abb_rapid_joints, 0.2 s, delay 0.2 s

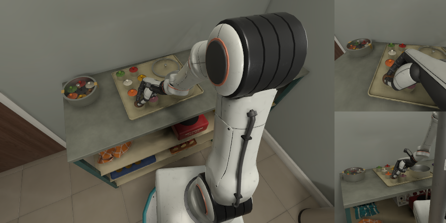R joints -10 15 130 -70 -35 106, 542 259 61, -14 56 -82, 97 23 -1, 0, tips 23 52 176, 23 81 178, 9 62 95, -13 57 85, -30 57 77. Torso joints 461. Camera 13 151 716, 57 -4 -82, -8 -100 0
MoveAbsJ [-10.0,15.4,130.1,-70.1,-34.6,106.3], vmax, fine, tool0;
g_MoveTo 0.0;
Set_thumb [22.9,52.0,176.3];
Set_index [23.2,80.9,177.6];
Set_middle [9.3,61.8,95.3];
Set_ring [-13.4,57.1,84.6];
Set_little [-29.8,56.9,76.7];
Set_torso [460.9];

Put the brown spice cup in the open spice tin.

MoveAbsJ [-9.9,11.7,129.7,-77.3,-34.1,114.2], vmax, fine, tool0;
Set_thumb [21.6,55.6,175.2];
Set_index [23.2,76.6,176.7];
Set_middle [9.3,63.3,90.6];
Set_ring [-14.0,59.2,81.0];
Set_little [-30.0,57.9,73.1];
